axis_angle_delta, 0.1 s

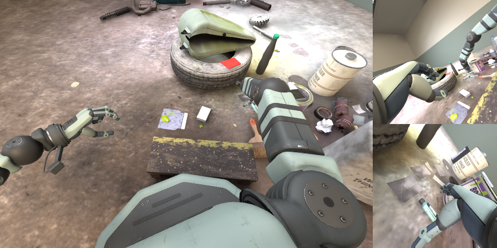R 530 -592 44, 4 0 -100, 12 -99 0, 81, tips 12 -31 89, 18 110 90, 3 110 91, -11 111 88. L 441 83 327, 0 -73 -68, -49 59 -64, 36, tips 13 -15 105, 20 -64 105, 5 -64 105, -9 -34 56. Camera 117 -26 737, 50 -20 -84, -37 -93 0

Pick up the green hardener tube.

right position: 0.0 -1.0 0.1; rotation: -0.69 0.68 0.24 0.8; thumb: 0.0 0.0 0.0; index: 0.0 0.0 0.0; middle: 0.0 0.0 0.0; ring: 0.0 0.0 0.0
left position: 0.0 0.0 0.0; gripper: 3.6; thumb: -0.1 0.0 0.0; index: 0.0 0.0 0.0; middle: 0.0 0.0 0.0; ring: 0.0 0.0 -0.1
